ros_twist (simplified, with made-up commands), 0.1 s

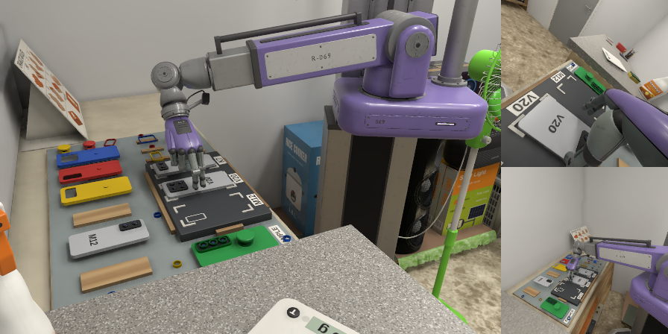R 251 -471 71, 0 0 -100, 87 49 0, 77, tips 16 1 122, 24 93 122, 7 92 123, -8 28 66, -17 31 57. Base. Camera 1094 -257 526, -89 -8 -45, -9 100 0

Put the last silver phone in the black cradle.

twist: {linear: {x: 0.192, y: -0.121, z: 0.006}, angular: {x: 0.00, y: 0.01, z: 0.04}}
gripper: {position: 0.082}
thumb: {thumb_x: 0.000, thumb_y: 0.000, thumb_z: 0.000}
index: {index_x: 0.000, index_y: 0.000, index_z: 0.000}
middle: {middle_x: 0.000, middle_y: 0.000, middle_z: 0.000}
ring: {ring_x: 0.000, ring_y: 0.000, ring_z: 0.000}
little: {little_x: -0.006, little_y: 0.004, little_z: 0.023}
cmd_vel: {linear: {x: 0.000, y: 0.000}, angular: {z: 0.00}}
